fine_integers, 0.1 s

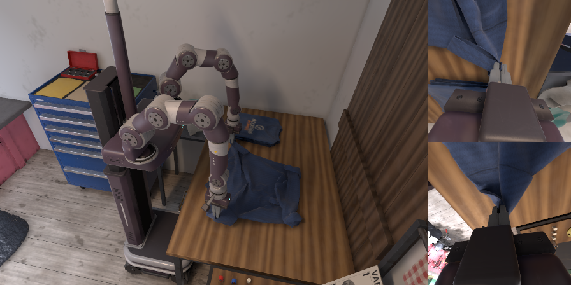R 381 -232 904, -1 0 -100, 98 -18 -1, 5. L 367 301 877, 0 0 -100, -98 21 0, 5. Base. Camera 476 -926 1865, -13 76 -64, 98 19 3
38128,-23237,90405,-24089,-20103,67,452,36744,30062,87713,19723,-24428,-10,477,0,0,0

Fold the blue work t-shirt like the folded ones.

36279,-25733,88832,-24834,-19296,22,0,35024,30688,87127,18679,-25321,-80,672,-2,-5,-1
